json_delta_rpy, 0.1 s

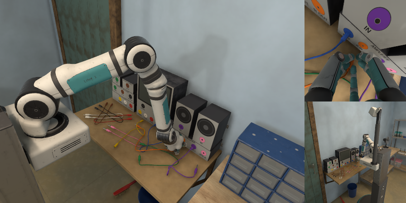R 623 -220 45, 64 6 -77, -14 -97 -20, 24, tips 0 -16 147, 15 -4 147, 10 13 147, -20 19 151, -27 -3 151. Base. Camera -96 -623 853, 63 55 -55, 69 -72 7

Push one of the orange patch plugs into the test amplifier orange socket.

{"arm": {"position": {"x": 5.0, "y": 2.1, "z": 2.8}, "rotation": {"roll": 0.0, "pitch": -0.4, "yaw": -2.0}, "grip": 0.12, "ring": {"ring_x": 1.8, "ring_y": -1.9, "ring_z": -1.7}, "little": {"little_x": 1.8, "little_y": 0.1, "little_z": -1.0}}}
